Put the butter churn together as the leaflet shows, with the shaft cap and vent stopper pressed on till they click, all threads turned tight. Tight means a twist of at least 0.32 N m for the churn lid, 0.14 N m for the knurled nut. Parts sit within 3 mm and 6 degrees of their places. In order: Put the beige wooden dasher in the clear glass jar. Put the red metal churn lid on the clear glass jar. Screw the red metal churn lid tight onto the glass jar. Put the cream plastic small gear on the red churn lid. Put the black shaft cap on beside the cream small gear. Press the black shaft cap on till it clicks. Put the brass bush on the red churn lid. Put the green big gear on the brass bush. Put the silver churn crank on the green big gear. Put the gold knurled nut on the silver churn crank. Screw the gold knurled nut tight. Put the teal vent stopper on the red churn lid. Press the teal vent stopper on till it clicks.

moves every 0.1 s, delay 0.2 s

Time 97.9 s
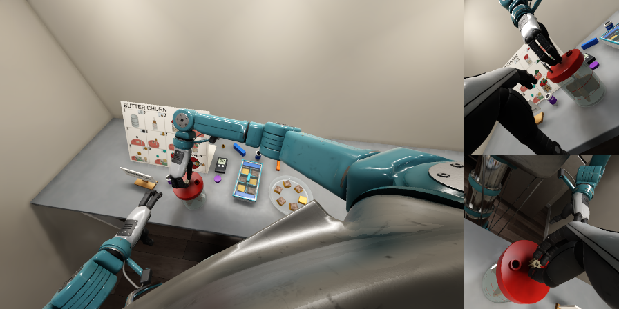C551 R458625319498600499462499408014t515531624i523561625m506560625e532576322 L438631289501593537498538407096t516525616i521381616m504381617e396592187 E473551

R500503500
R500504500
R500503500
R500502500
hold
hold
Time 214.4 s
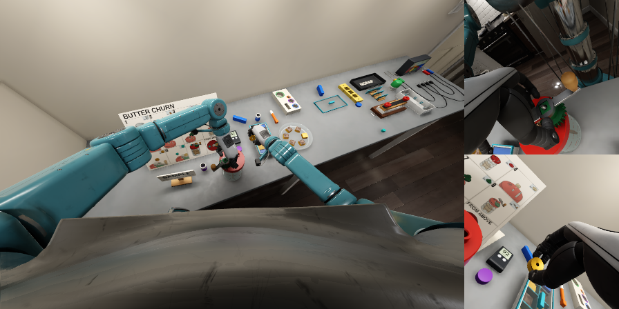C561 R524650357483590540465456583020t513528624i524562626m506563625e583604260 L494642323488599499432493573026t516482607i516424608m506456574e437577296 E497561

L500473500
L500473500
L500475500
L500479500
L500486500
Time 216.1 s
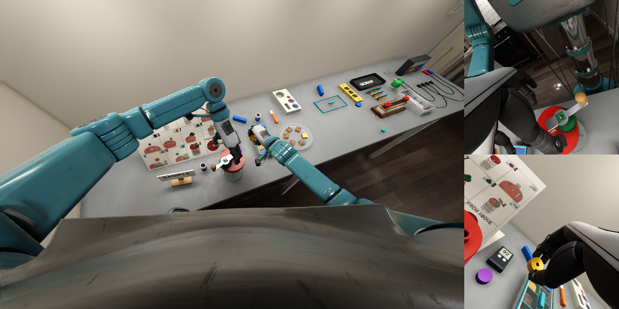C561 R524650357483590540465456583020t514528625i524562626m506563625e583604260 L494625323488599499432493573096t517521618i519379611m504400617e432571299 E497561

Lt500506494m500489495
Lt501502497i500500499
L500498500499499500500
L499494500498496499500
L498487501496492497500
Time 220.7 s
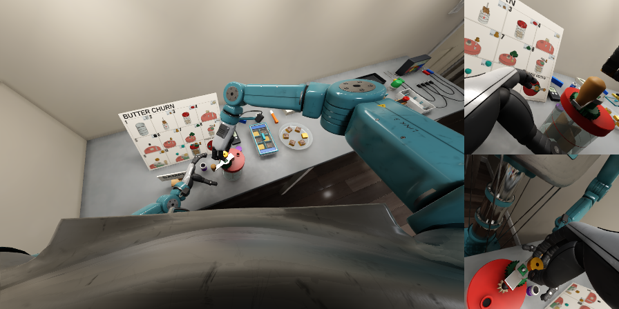C561 R493630323500600500443500418020t514528625i524562626m506563625e560559311 L478657321586537534537500407096t516527614i521380615m504379616e407603235 E497561

R501513499 L523506508
R500511500e497503498 L522508508
R500509500e497501499 L520510508
R499505500 L519511508
R500503500 L518511508
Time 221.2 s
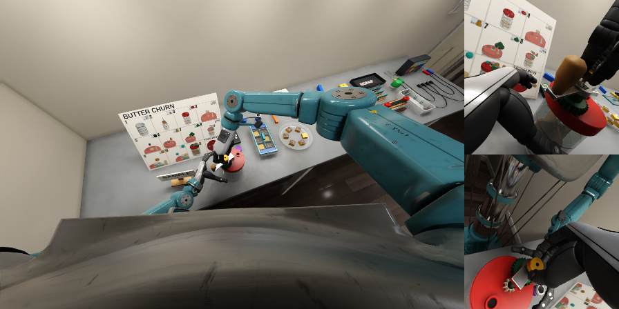C561 R493636322500600500443500418020t514528625i524562626m506563625e559562310 L490661325586537534537500407096t516527614i521380615m504379616e417607240 E497561

L517511506
L514510505
L510507504
L506504503
L503502502
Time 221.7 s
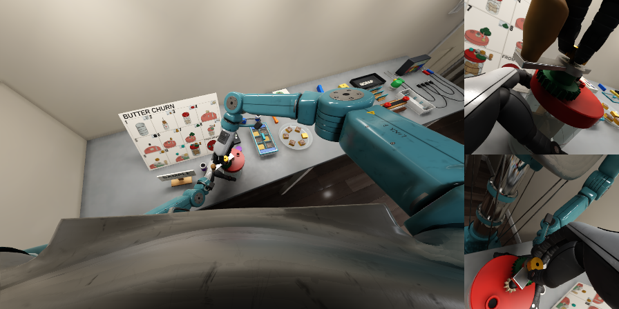C561 R493637322500600500443500418020t514528625i524562626m506563625e558563310 L498666328586537534537500407096t516527614i521380615m504379616e426608247 E497561

hold
hold
hold
L499500499
L499501499t500497502i500503502m500502502
Lt500495503i500506504m500504503
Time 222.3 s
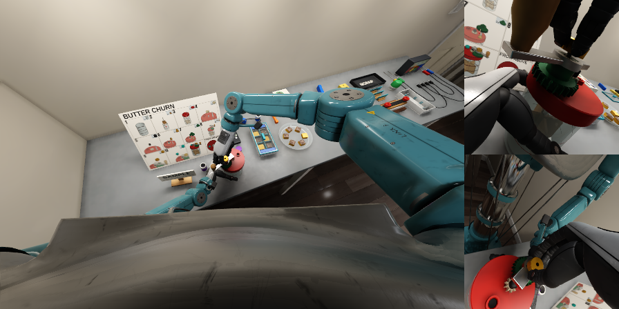C561 R493637322500600500443500418020t514528625i524562626m506563625e558563310 L498666328586537534537500407096t516527614i521380615m504379616e427608248 E497561

Rt502517495m501495498 Lm500505504
Lt500497502i500505504m500505504
Lt500498501i500505503m500505503
Li500506504m500506503
Lt500497502i500508504m500506503
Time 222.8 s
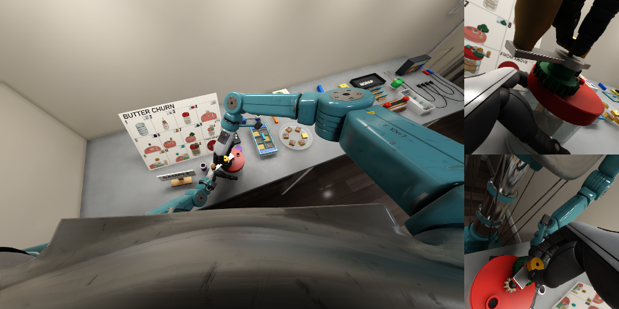C561 R493637322500600500443500418020t514528625i524563626m507563625e559563310 L498667328586537534537500407096t515522618i521387620m504386621e427608248 E497561

Lt500497502i500507503m500505503
Lt500497502i500507503m500505502
Lt500496502i500501500m500505501
Lt500495503m500505501
Lt500495503m500505501
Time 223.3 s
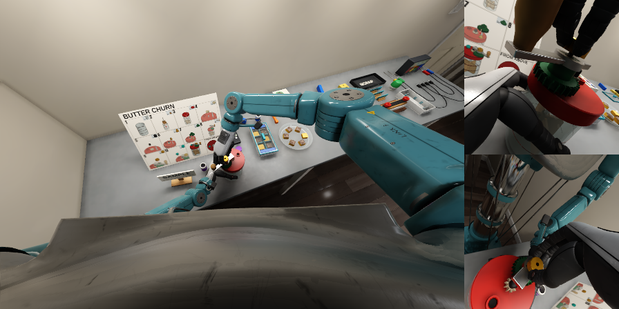C561 R493637322501600500443500418020t514528625i524563626m507563625e559563309 L498666329586537534537500407096t515517621i521395624m504395625e427608248 E497561

Lt500497501m500506500
Lt500498500
Lm500504500
Lm500505500
Li500502501m500501500
Lt500491503i500506502m500502500
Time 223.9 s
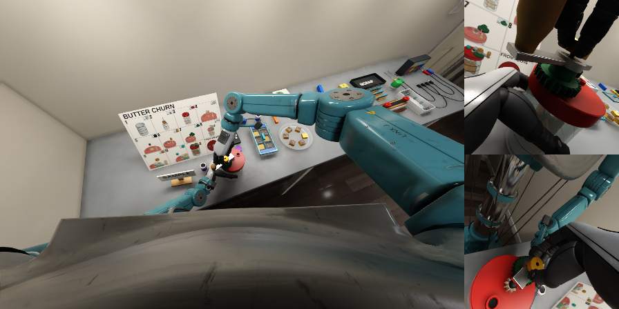C561 R493637322501600500443500418020t514528625i524563626m507563625e559563310 L498666329586537534537500407096t515514622i521396625m504401625e427608248 E497561

Lt500483504i500511503m500505500
Lt500478504i500515503m500508500
Lm500509500
Li500513503m500510500
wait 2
R500500500500522500500t503518495m499494498
R500500501500543500500i498488496
R500500501500548501500e542492499
R500500501501545501500e531481502
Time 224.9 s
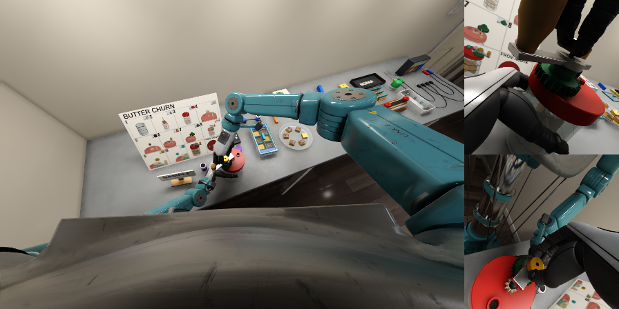C561 R493637322501600500427501432020t514528625i524563626m507563625e568563309 L498667328587537534536500407096t515511623i521397625m504401625e427608248 E497561

R499500501500539500500
R499500501500532501500
R500500500500528501500e505486503
R500500499499526501500e509503497
R499500499499528500500 Lt499483503i500516504
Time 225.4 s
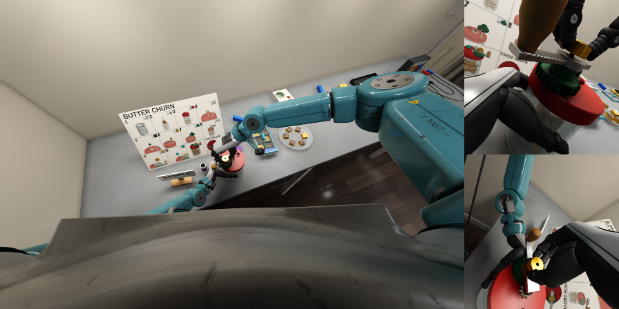C561 R493637322501600501400501497020t514528625i524562626m506563625e577553311 L498666328587537534537500407096t515511623i521396625m504401625e427608248 E497561

R499500500500534500500
R499500500500539500500
R499500501500544500500t506518495i498490497 L501500500
R499500501501550500500
R499500501501553500500e477538483
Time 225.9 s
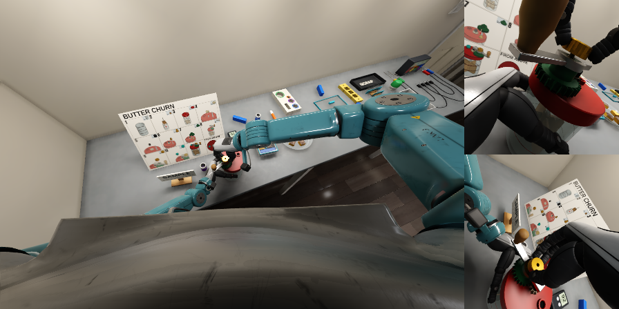C561 R493637322501600499416501554019t512528625i524562625m506563625e582569303 L498666328586537534537500407096t515513623i521397625m504401625e426608248 E497561

R500500501501554500500
R500500501500554500500e459528488
R500500501500554500500e453520491
R499500500500554499500
R499500500500553499500t506517495i498490497e449514486
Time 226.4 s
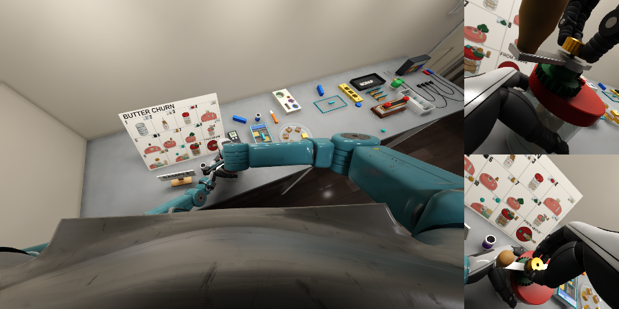C561 R493637323499600499497501600019t513528625i524562626m506563625e565585296 L498666328587537534537500407096t515513622i521397625m504402625e426608248 E497561

R500500499500538499500t503508498i499496499m500497499
R500500499500518499500t500499500i500501500m500501500
R500499499t500499500
R500498499t500498500i500502500m500501500
R500498499499485499500t500498500i500502500m500502500
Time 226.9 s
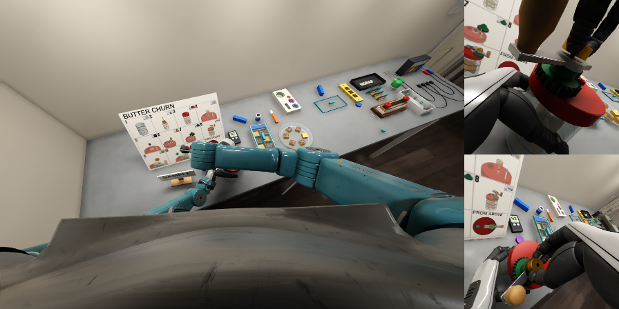C561 R493637323499600501558500582022t512526625i524563626m506565625e551589291 L498666328587537534537500407096t515513622i521397625m504402625e426608248 E497561

R499498500499463499500t500496500i500504500m500503500
R501499500500451500500t502497500i500506500m500505500e545484516
R502499499500449500500t502499500i500504500m500503500
R501499499499448500500t502501500e545475514
R500500500499448500500
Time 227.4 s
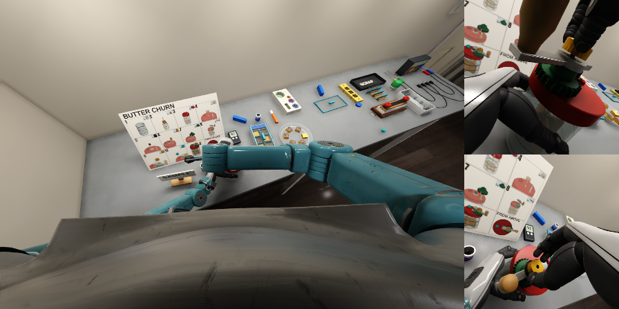C561 R493636323500600501498499600032t514523625i524569626m506570626e567584297 L498666328586537534537500407096t515513622i521397625m504402625e427608248 E497561

R500500500499448500500t501501500e535469512
R501500499499448500500
R501500500499450500500
R500500500499453501500e502456520
R500499501499459501500
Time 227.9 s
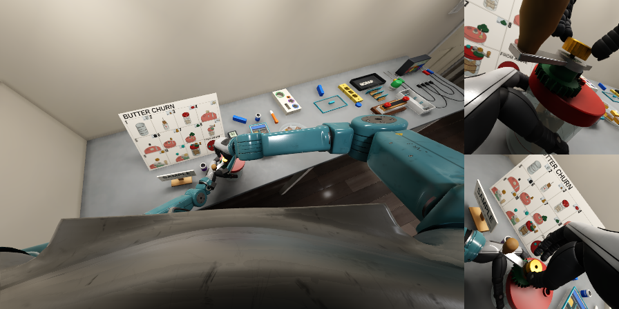C561 R493636322501600500422501563031t515524625i524569626m506570626e583567304 L498667328587537534537500407096t515513622i521397625m504402625e427608248 E497561

R500499502499468501500
R500499502500475500500
R500500502500477500500e489490505
R500500502500476500500e498515497 Lt500483503i499515503
R500500500500470500500e499534491
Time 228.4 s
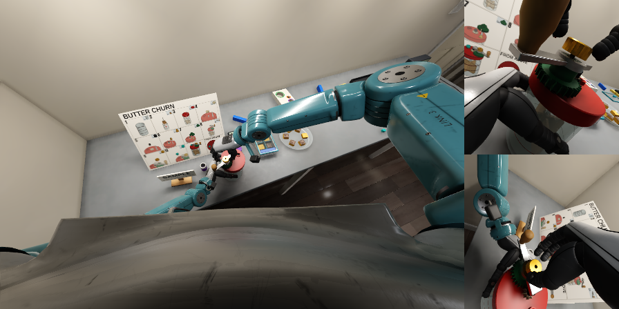C561 R493636322501600500400501504031t515524625i524569626m506570626e576550312 L498666328587537534537500407096t515513622i521397625m504402625e427608248 E497561

R501500499500463500500e490537491
R501501499500458500500
R499501499500453500500
R499501500500449500500
R500502500500448500500
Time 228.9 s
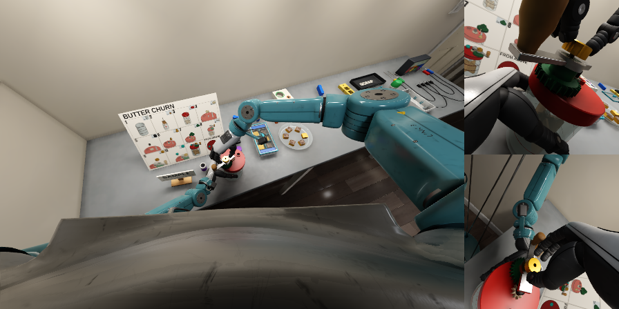C561 R493636322500600500417500444031t515524625i524569626m506570626e567563309 L498666328586537534537500407096t515512623i520399626m504401625e427608248 E497561

R500502500501448500500
R500502500501448499500
R501501500501458499500
R501500500501478499500
R501500501501493499500
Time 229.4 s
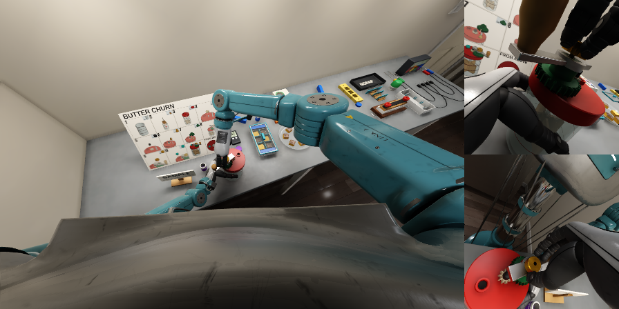C561 R492637322499600499496499400031t515524625i524569626m506570626e539564306 L498666328586537534537500407096t515512623i520399626m504401625e427608248 E497561

hold
hold
R502501502501499499500t500506500i500493500m500494500
R503501503 Lt498484503i500513503m500511501
Rt500506500i500493500m500494500
